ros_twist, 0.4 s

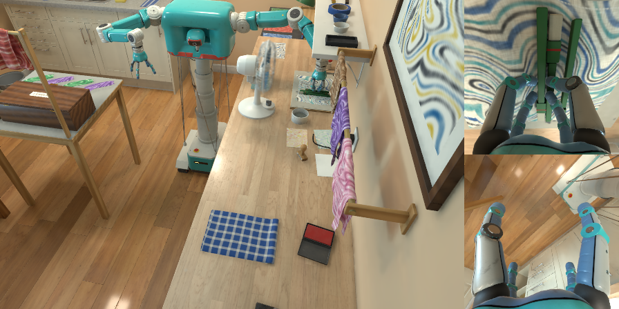R 373 -257 1025, 0 0 -100, 1 100 0, 126, tips 0 -73 123, 72 0 123, 0 72 123, -72 0 123. L 244 767 949, 1 1 -100, 71 71 1, 23, tips 0 18 123, 18 0 123, 0 -19 123, -18 0 123. Base. Camera 1994 627 2011, -71 -15 -69, -20 98 -1

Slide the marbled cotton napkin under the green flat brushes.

right_twist: {linear: {x: 0.000, y: 0.000, z: 0.000}, angular: {x: 0.00, y: 0.00, z: 0.00}}
right_gripper: {position: 0.126}
right_thumb: {thumb_x: 0.000, thumb_y: 0.000, thumb_z: 0.000}
right_index: {index_x: 0.000, index_y: 0.000, index_z: 0.000}
right_middle: {middle_x: 0.000, middle_y: 0.000, middle_z: 0.000}
right_ring: {ring_x: 0.000, ring_y: 0.000, ring_z: 0.000}
left_twist: {linear: {x: 0.000, y: 0.000, z: 0.000}, angular: {x: 0.00, y: 0.00, z: 0.00}}
left_gripper: {position: 0.027}
left_thumb: {thumb_x: 0.000, thumb_y: 0.004, thumb_z: 0.000}
left_index: {index_x: 0.003, index_y: 0.000, index_z: 0.000}
left_middle: {middle_x: 0.000, middle_y: -0.003, middle_z: 0.000}
left_ring: {ring_x: -0.005, ring_y: 0.000, ring_z: 0.000}
cmd_vel: {linear: {x: 0.000, y: 0.000}, angular: {z: 0.000}}
